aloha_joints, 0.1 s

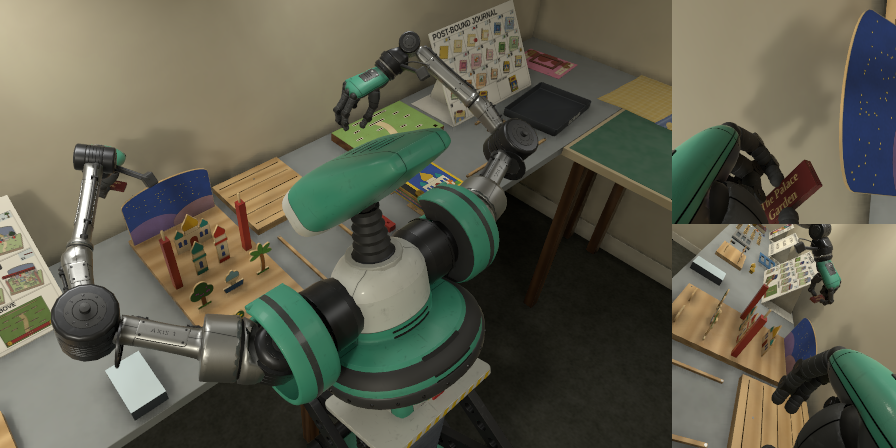R joints 122 78 -76 94 137 -86 -48, 477 -291 259, 6 24 -97, 24 94 25, 35, tips 15 22 124, 24 72 125, 6 72 125, -10 40 66, -21 39 60. L joints 131 53 -97 86 87 -55 -15, 694 251 220, 39 26 -89, -71 70 -11, 10, tips 18 -29 107, 18 -63 108, 7 -45 66, -10 -42 58, -21 -41 53. Torso joints 129. Base. Camera -363 477 992, 56 -47 -68, -65 -76 0
[2.279, 0.929, -1.696, 1.508, 1.524, -0.968, -0.263, 0.11, 0.018, -0.029, 0.107, 0.018, -0.063, 0.108, 0.007, -0.045, 0.066, -0.010, -0.042, 0.058, -0.021, -0.041, 0.053, 2.124, 1.361, -1.318, 1.643, 2.399, -1.508, -0.835, 0.37, 0.015, 0.022, 0.124, 0.024, 0.072, 0.125, 0.006, 0.072, 0.125, -0.010, 0.040, 0.066, -0.021, 0.039, 0.060, 0.129, 0.000, 0.000, 0.000]

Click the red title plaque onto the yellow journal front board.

[2.381, 0.784, -1.740, 1.518, 1.462, -1.076, -0.059, 0.00, 0.018, -0.033, 0.105, 0.019, -0.057, 0.105, 0.007, -0.045, 0.064, -0.010, -0.043, 0.056, -0.021, -0.042, 0.052, 2.125, 1.361, -1.317, 1.643, 2.400, -1.508, -0.834, 0.37, 0.015, 0.022, 0.124, 0.023, 0.073, 0.125, 0.006, 0.072, 0.125, -0.010, 0.040, 0.066, -0.021, 0.039, 0.059, 0.128, 0.000, 0.000, 0.000]
